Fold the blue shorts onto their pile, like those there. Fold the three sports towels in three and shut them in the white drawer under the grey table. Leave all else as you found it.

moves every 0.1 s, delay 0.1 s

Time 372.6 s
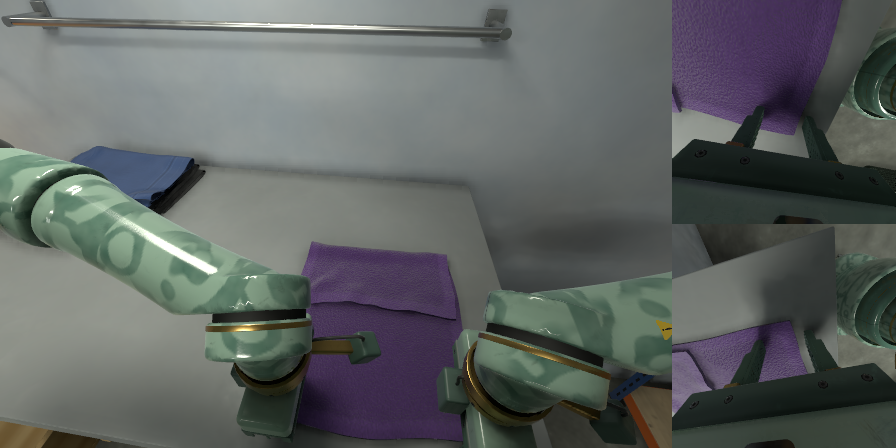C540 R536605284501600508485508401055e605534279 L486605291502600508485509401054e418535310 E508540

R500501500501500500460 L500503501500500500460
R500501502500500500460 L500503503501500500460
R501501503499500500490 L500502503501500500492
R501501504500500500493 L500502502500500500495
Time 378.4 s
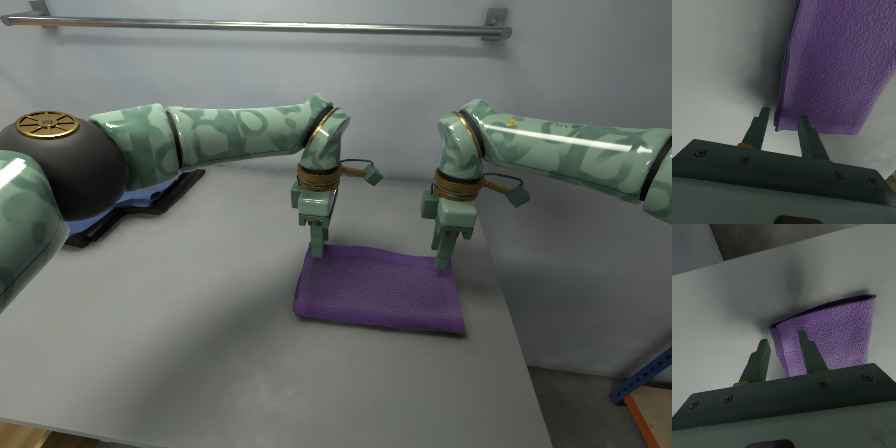C540 R543599347499600491485491402040e581532291 L493599354499600491485491402040e439534312 E508540

R501497514508500499500 L502497514508500499500
R499489507509500499500 L502489507509500499500
R498479499509500499500 L502480499509500498500
R497474494510500499500 L503474493509500498500
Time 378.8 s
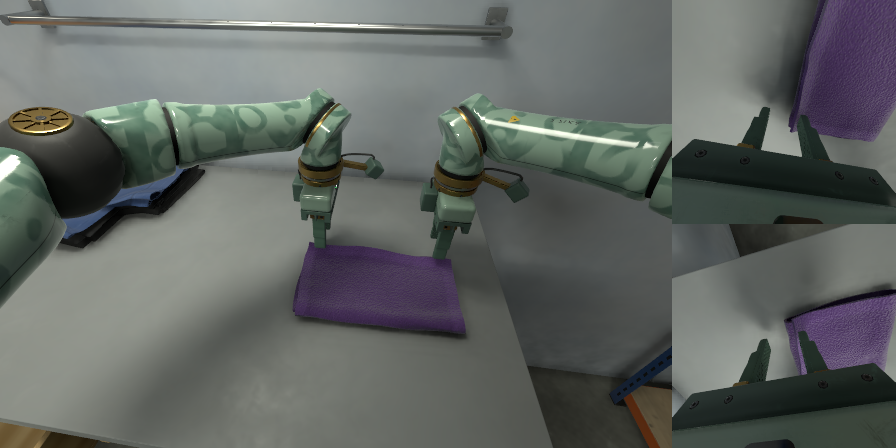C540 R543596352500600503485503401040e582531290 L494596360500600504485504401040e439533312 E508540

R496475494509500499500 L502475493509500498500
R497485496506500499500 L501485496506500499500
hold
L500499500
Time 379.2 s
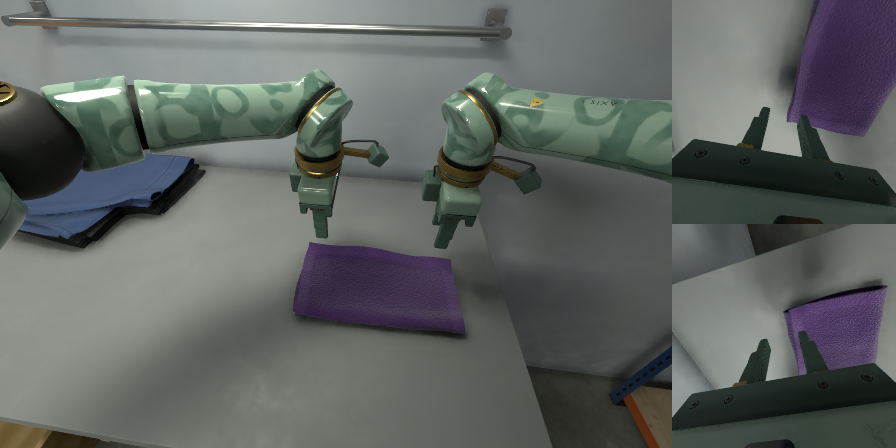C540 R542588351502599514485514402040e588526288 L495589358502599514485514402040e433527312 E508540

hold
hold
hold
R497501486500500500520 L499501485500500500520
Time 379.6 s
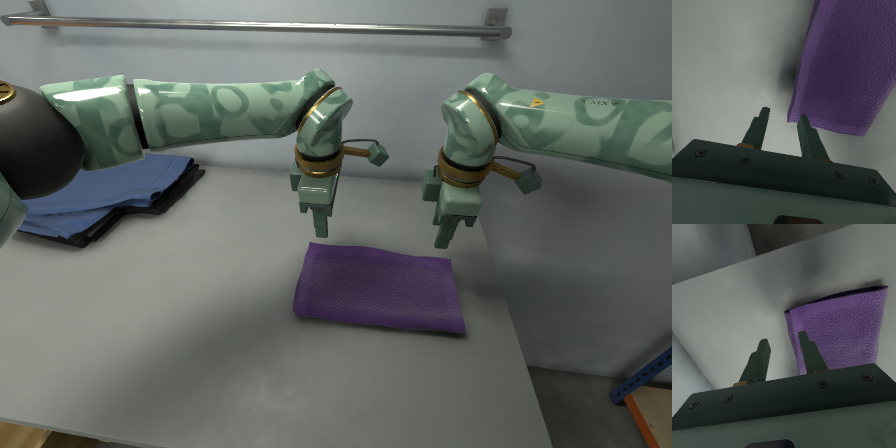C540 R542588351502599514485514402040e588526288 L495588358502599514485514402040e432527311 E508540

R493502472 L499502470
R491502465 L499502462
R491503465 L499503462
R491504465499500500500 L499504462
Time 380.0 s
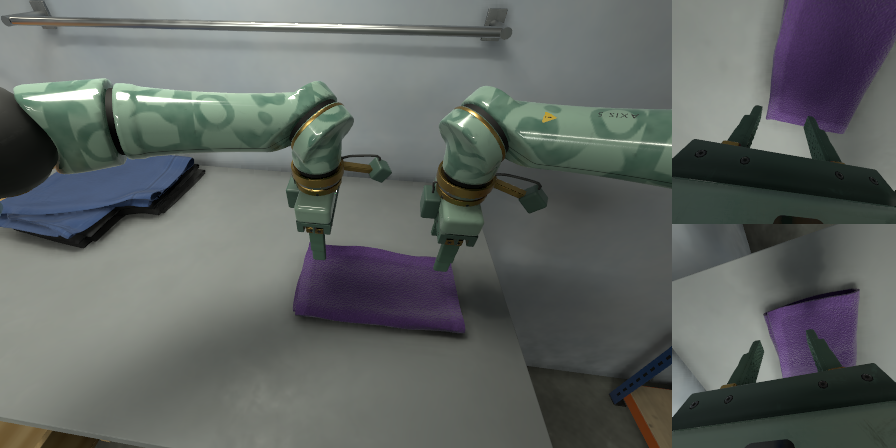C540 R540589340502599515485515402060e592525286 L495589346502599514485515402060e427526311 E508540

R491503465 L499504463
R490503465 L499503462
R491504468e506497496 L499504465
R495510478 L500509477
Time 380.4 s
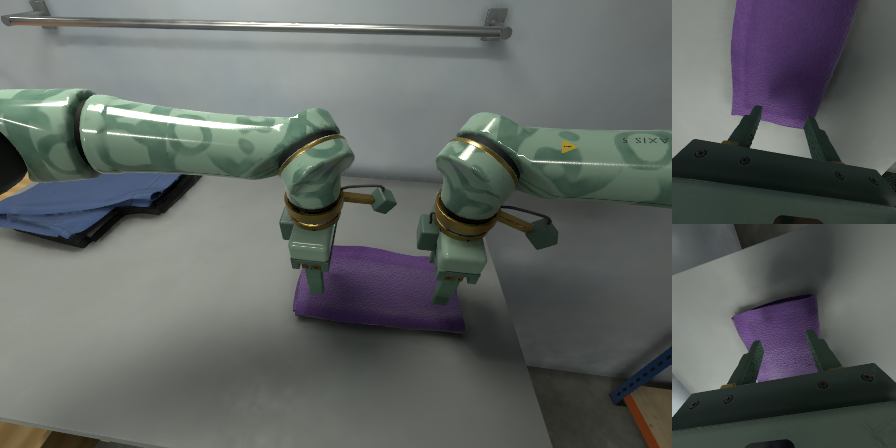C540 R536591326502599514485514402060e597525283 L494591331502599514485515402060e422526310 E508540

R498515490 L500515489e501505501
R500518497 L500518497
R500517498 L500517498
R500513498 L500513498
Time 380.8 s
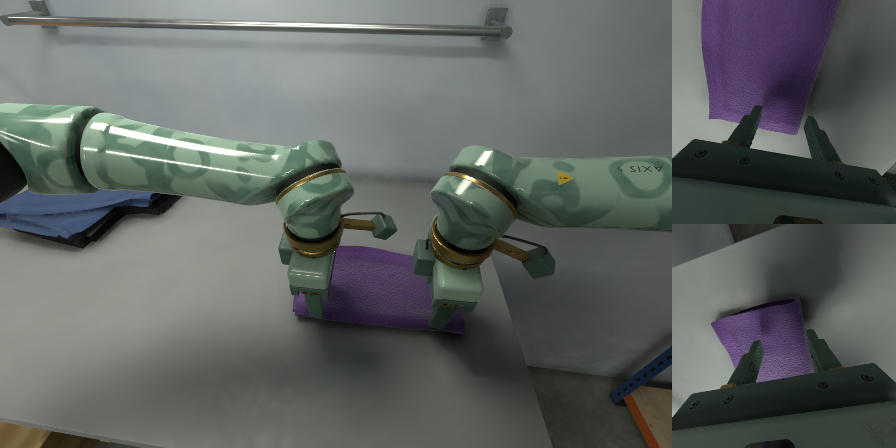C540 R535596322502599514485514402060e597526283 L494596327502599514485514402060e422528310 E508540

R500509499 L499509499
R500507500 L500507500
R500507500 L500507500
R500507500 L500507499
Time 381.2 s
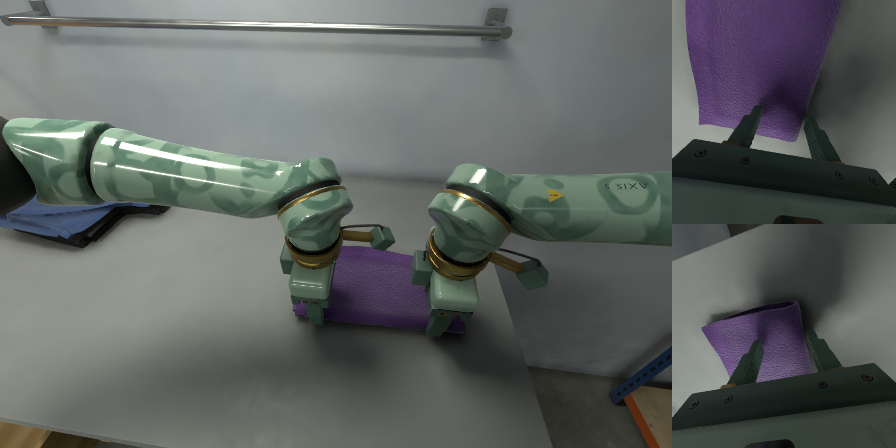C540 R535601322502599514485514402060e597529284 L494601327502599514485514402060e422531310 E508540

R500506500 L500506500
R499506499 L500506500
R500506499 L500506500
R500504500 L500504499
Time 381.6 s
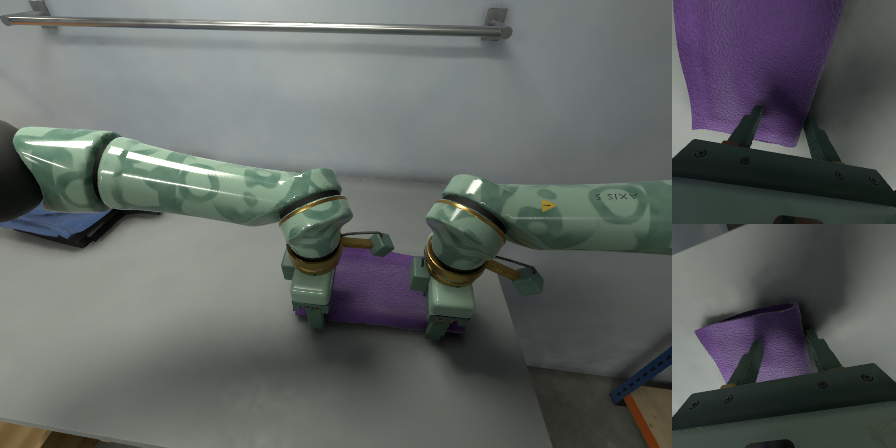C540 R535604322502599514485514402060e597531284 L494604327502599514485514402060e422533311 E508540

hold
hold
R500502500500500500460 L500503500500500500460
R500502501500500500460 L500504501500500500460
R500502502500500500460 L500504502500500500460
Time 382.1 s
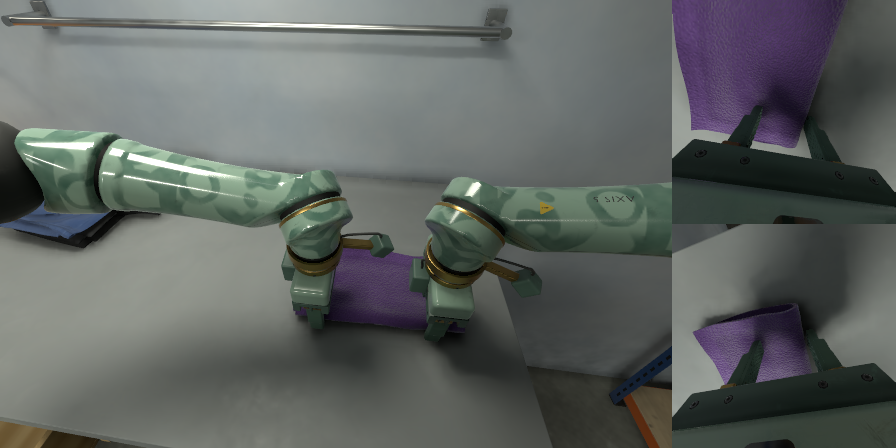C539 R535605322502599514485514402053e597532284 L494604327502599514485514402052e422533311 E508540

R500502502499500500490 L499504501499500501490
R501503502499500500492 L499504502499500501491
R501504503499500500492 L500505503499500500491
R501504504500500500492 L500505504499500500492
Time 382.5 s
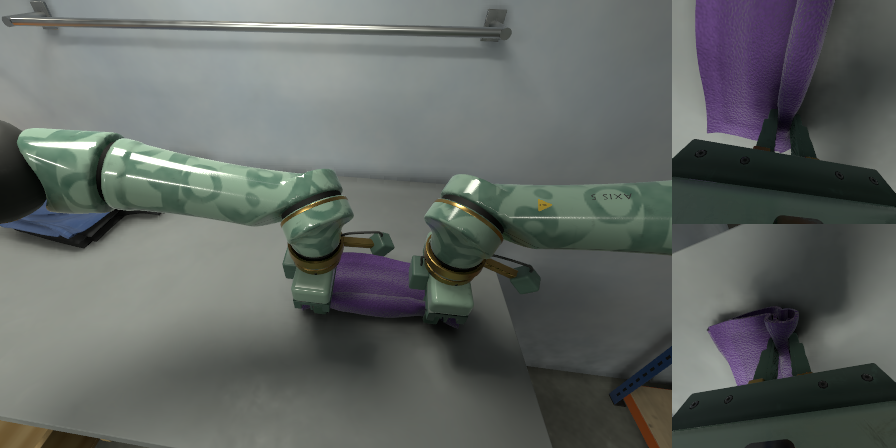C539 R535604323502599514485514402016e597532285 L494604328502599515485515402016e423533311 E508540

R501504504500500500494 L500505505499500500492
R502504505500500500494 L500505505499500501492
R502504505499500500494 L500505505
R501504505 L500505505
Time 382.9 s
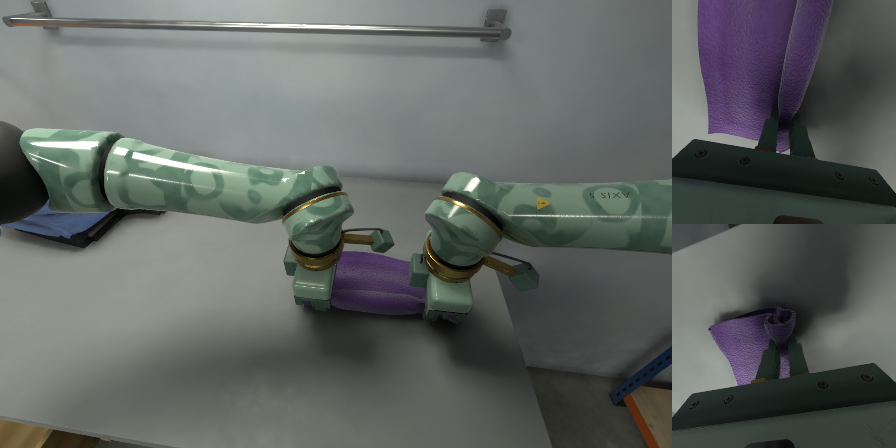C539 R535604325502599514486514402012e597532285 L495604329502599514485514402016e423533312 E508540

R501504505 L499506505500500500500
L499506504
hold
hold
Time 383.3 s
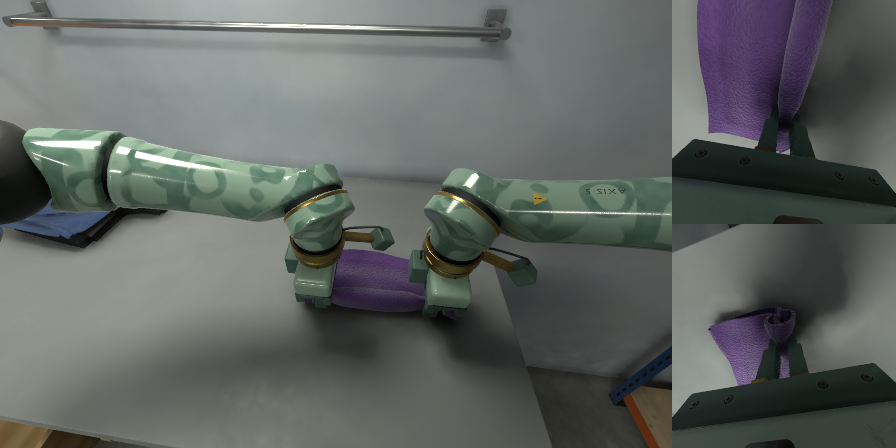C539 R535604326502599514485514402012e596532285 L495604331502599515485515402016e423533312 E508540

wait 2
R501499502501500499500 L499500502500500500500
R501493502502500499500 L499494502501500500500
R501489501502500499500 L499490501502500500500
R501485500503500500500 L499486500503500500500
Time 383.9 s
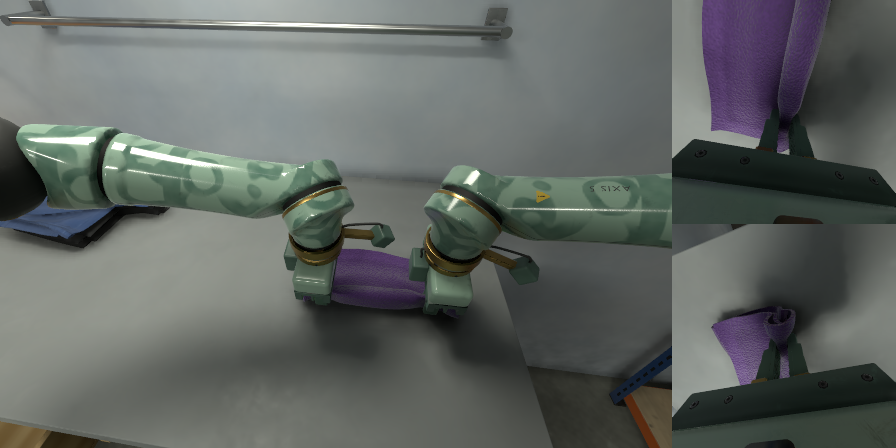C540 R535602326502599515486515402012e596531284 L495602330503599516485516402014e423532311 E508540

R501479501504500500500 L500480502504500500500
R501474504506500499500 L501474504505500499500
R501472506506500499500 L501471506506500499500
R500472505506500499500 L500471505506500499500
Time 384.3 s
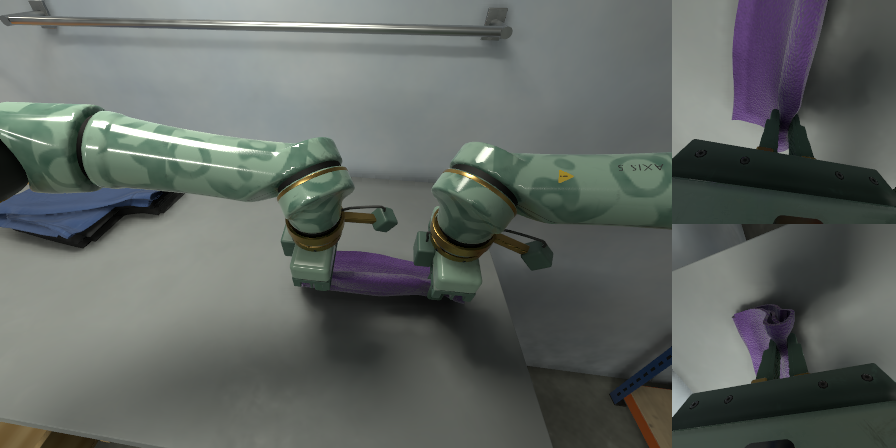C540 R536594327503598522486522403012e597526283 L495594332504598522485522404013e422528310 E508540

R501471505507500499500 L500472505506500499500
R500471506507501499500 L500472507507500499500
R497473507506504498500e493480498 L499473513506503499500
R494475507505508498500 L497475518505507499500
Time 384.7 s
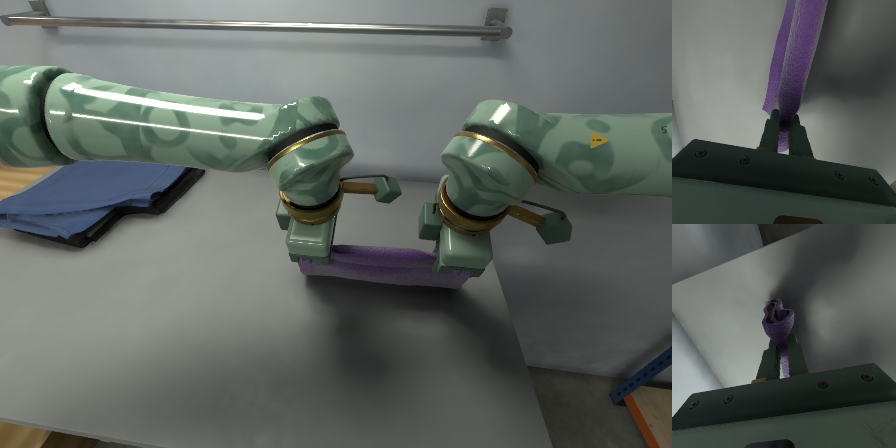C540 R536582329504595530485530406012e598520281 L495582335505595531485531406013e420521309 E508540

R492476508504510499500 L496476522504510499500
R493476508504510499500 L496476523504510499500
R493476508505509499500 L497476523504510499500
R493475508505510499500 L496476522505510499500
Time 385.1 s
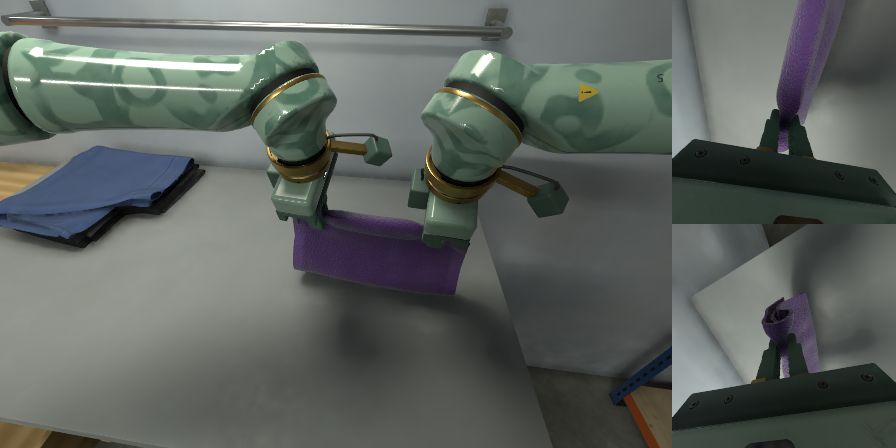C540 R533572333511593535474536411012e592513282 L494572344511593535474536411013e417518307 E508540

R492475508505510498500 L496475522505510499500
R492477507504510498500 L497476521504509499500e496492496
R495485504 L498485513e499492497
L499495504501502500500e500497499
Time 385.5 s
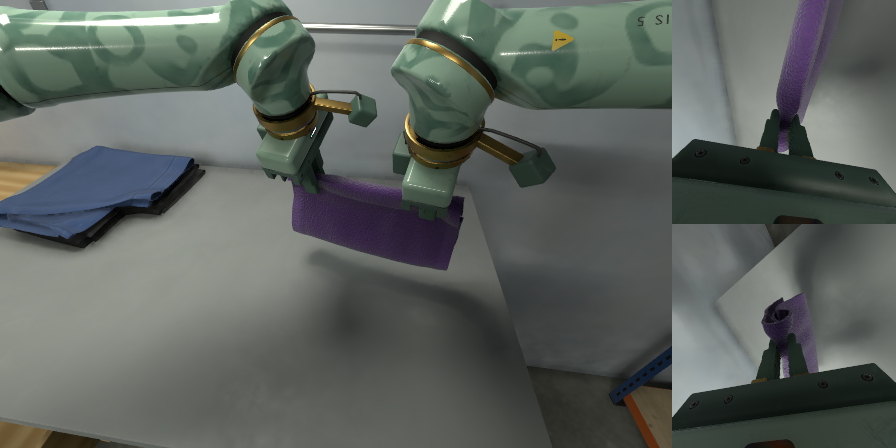C540 R530563336518591538463542417012e585507282 L493563353517591538463542417013e415515305 E508540

hold
hold
hold
L500499499
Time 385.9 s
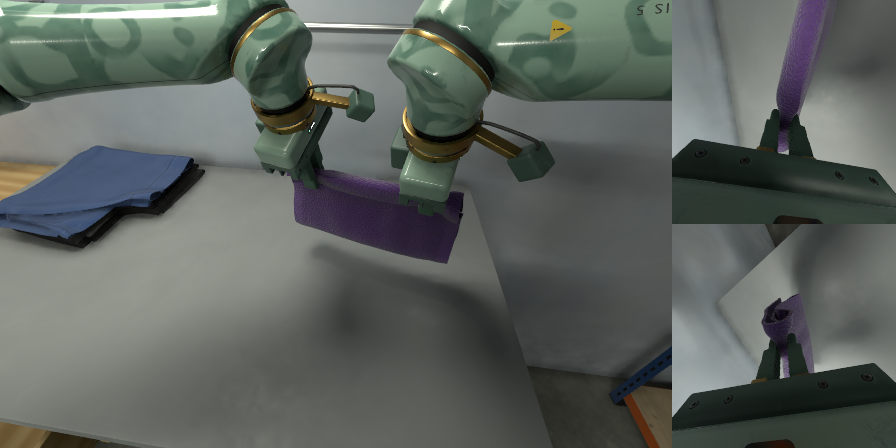C540 R530562336518591538463542417012e584506282 L492562353518591538462542417013e415514305 E508540

hold
hold
hold
hold
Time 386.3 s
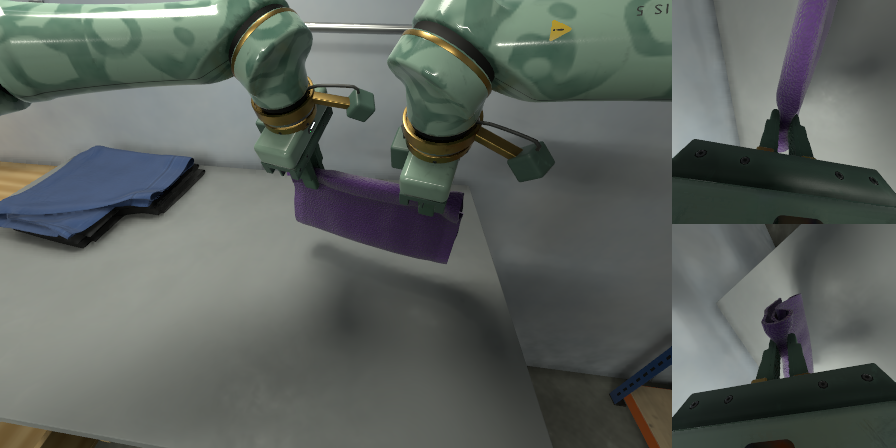C540 R530562336518591538463542417012e584506282 L492562353518591538462542417013e415514305 E508540

hold
hold
hold
hold
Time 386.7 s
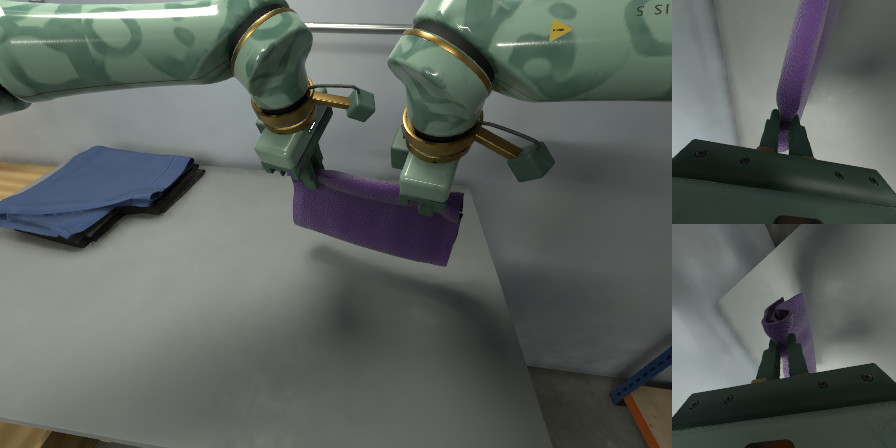C540 R530562336518591538463542417012e584506282 L492562353518591538462542417013e415514305 E508540

hold
hold
hold
hold
